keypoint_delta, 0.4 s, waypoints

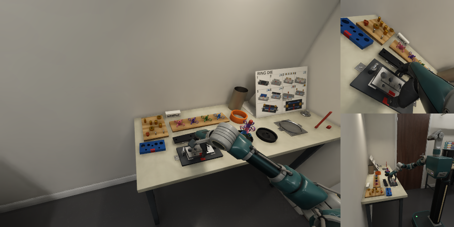R 141 513 382, 3 100 1, -24 0 97, 67, tips 15 6 125, 24 88 126, 6 88 126, -10 42 59, -22 41 53. Base. Head -11 38. Camera 552, 0 62 79, 100 0 0

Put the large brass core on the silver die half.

R500492500500499496498499504t500499500i500501500m500501500r500499505l500499505 B500500500 E501500
